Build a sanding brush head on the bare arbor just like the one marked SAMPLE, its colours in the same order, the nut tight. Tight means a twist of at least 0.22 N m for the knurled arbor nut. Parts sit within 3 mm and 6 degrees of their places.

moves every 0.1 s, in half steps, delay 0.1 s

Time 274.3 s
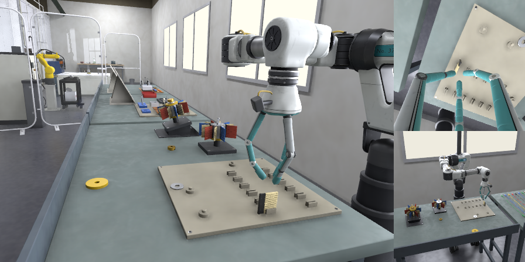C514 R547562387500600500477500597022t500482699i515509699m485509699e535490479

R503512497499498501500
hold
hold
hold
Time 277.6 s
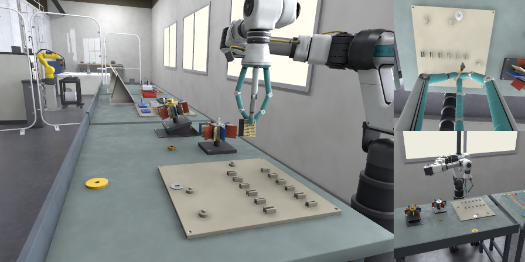C514 R541538436500600499519501598000t500490698i503503699m496503699e538479527

R481486673503544500500
R482486672503544500500
R480486670503544500500
R480486670503544500500
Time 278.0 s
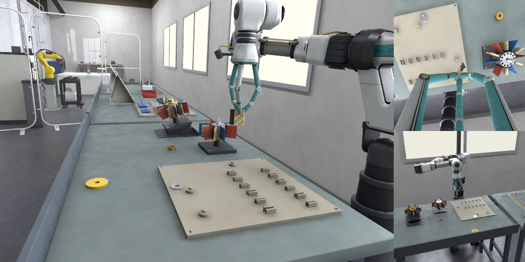C514 R537536463500600499541501591000t500490698i503503699m496503699e551480552

R482490663503544500500
R486508638500536500500
R491530604500528500500
R495550564
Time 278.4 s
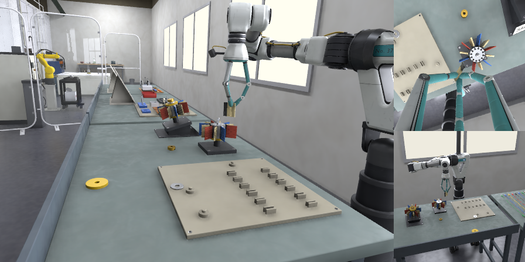C514 R534535488500600499561500579000t500490698i503503699m496503699e568483570

R498558531
R500546508
hold
R504510498501500501500
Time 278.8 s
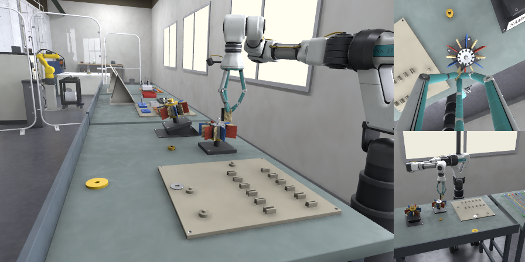C514 R533543496500600499566500575000t500490698i503503699m496503699e575485576

hold
R503498500
hold
hold
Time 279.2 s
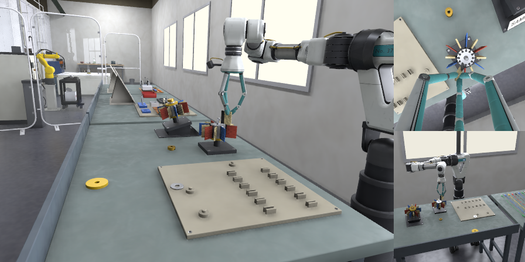C514 R533545496500600500566500575000t500490698i503503699m496503699e575485576

R507500498
R511502497
R513506495
R508508497
R506510497
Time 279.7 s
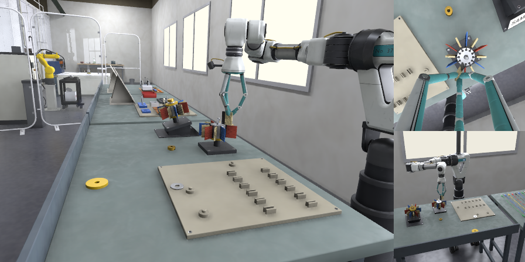C514 R534546496500600500566500575000t500490698i503503699m496503699e575485576

R503510497
hold
hold
hold
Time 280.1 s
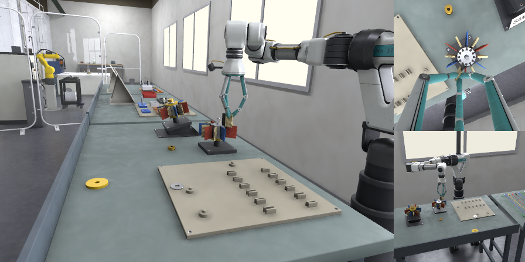C514 R534547496500600500566500575000t500490698i503503699m496503699e575486576

hold
R503520497504500498500
R501542496507500498500
R501556496
R501556496504500498500
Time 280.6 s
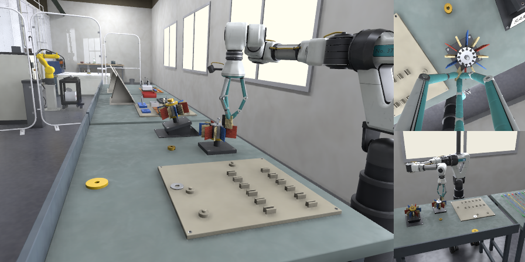C514 R534550496501600501566499575000t500490698i503503699m496503699e574486576

R503540497
hold
hold
hold
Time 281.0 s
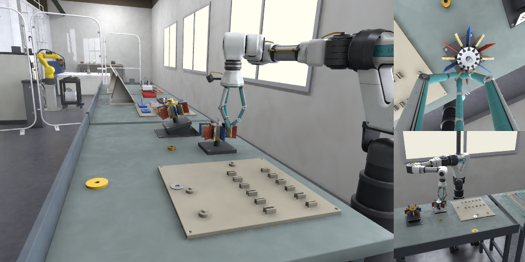C514 R534557495502600503566496575000t500490698i503503699m496503699e573488575

hold
Rt500510496i485491493m515492493
R503496500t500504499i495497498m505497498
Rt500499500i501500500m499500500
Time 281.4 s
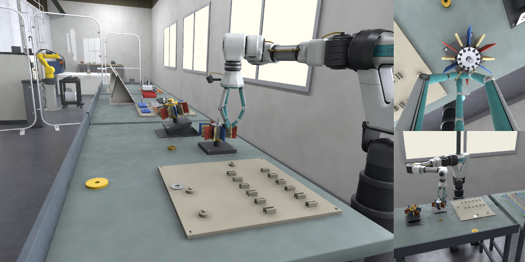C514 R534558495501600503566497575000t500490698i504503699m496503699e573488575

Rt500499500i501501500m499501500
R503496497t500499500i502501500m499501500
R503492497t500498500m498501500
R503472497t500494500i506503500m494503500
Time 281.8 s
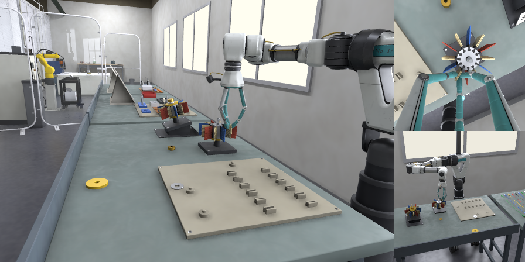C514 R534558495501600503566497575006t500487698i506504699m494504699e573488575

R496448499500504500500t500487501i514507500m487507500
R463430498500524503500t500483501i517509500m484509500e487482491
R425426498500548503500t500482501i518510500m483510500e469480477
R384446498500572503500t500483500i516509500m484509500e455484463
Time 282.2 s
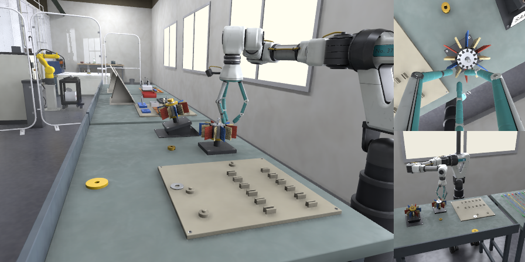C514 R531551495501600503570497571039t500471699i521512699m479512699e573487574

R358472496500590503500t500490500e443492452
R343500498500600503500t500497500
R339518497499604504500t500502500
R337534499499604504500t500502500
